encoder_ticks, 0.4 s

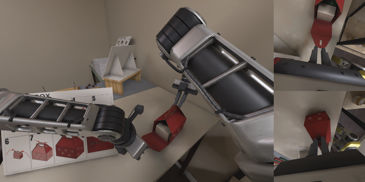R joints 123 -5 122 89 -125 -90 4, 399 -375 161, -14 37 -92, -94 -33 1, 12. L joints 103 7 -103 116 78 -54 -136, 311 -119 102, 15 -41 -90, -94 -33 0, 13. Torso joints 448. Base. Head -22 29. Camera 124 -34 448, 81 -33 -48, -38 -93 0
3444,1986,3432,3064,627,1019,2090,12,3220,2128,877,3368,2940,1430,501,13,448,0,0,2048,1797,2374

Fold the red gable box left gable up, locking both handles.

3444,1986,3432,3064,626,1019,2090,12,3242,2039,947,3221,3043,1391,419,13,448,0,0,2048,1798,2374
